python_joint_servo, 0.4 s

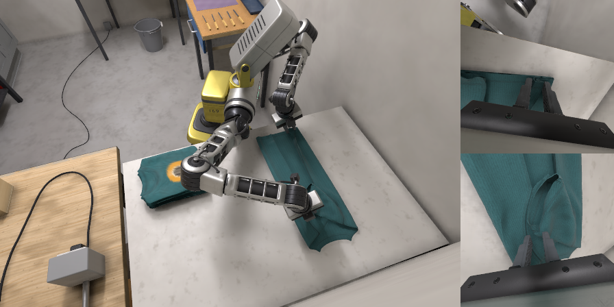R joints 38 118 -39 108 -54 63 -122, 352 -467 33, 40 21 -89, 79 42 45, 22. L joints 133 -13 -96 101 117 -82 45, 269 -101 28, 29 15 -94, 83 44 33, 22. Torso joints 147. Base. Camera 165 -817 856, -13 55 -83, 98 18 -3
right.servo_j([0.661, 2.066, -0.675, 1.889, -0.951, 1.092, -2.129])
right.gripper.move(0.022)
left.servo_j([2.329, -0.224, -1.680, 1.768, 2.033, -1.436, 0.793])
left.gripper.move(0.022)
torso.move(0.147)
base.move(0.000, 0.000, 0.000)

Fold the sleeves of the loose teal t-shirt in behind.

right.servo_j([0.563, 2.078, -0.543, 1.849, -0.973, 1.233, -2.083])
right.gripper.move(0.036)
left.servo_j([2.305, -0.195, -1.632, 1.752, 2.078, -1.441, 0.770])
left.gripper.move(0.036)
